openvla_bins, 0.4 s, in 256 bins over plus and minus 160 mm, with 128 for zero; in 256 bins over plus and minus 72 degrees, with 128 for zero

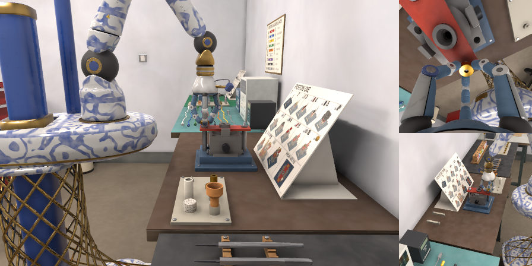R 20 -44 973, 0 97 24, -89 11 -44, 25, tips 0 -19 146, 18 10 146, -19 11 146. Base. Camera 337, -1 -97 -24

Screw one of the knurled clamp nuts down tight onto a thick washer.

128 128 127 127 114 124 53 128 122 130 138 132 132 120 134 131 128 128 128
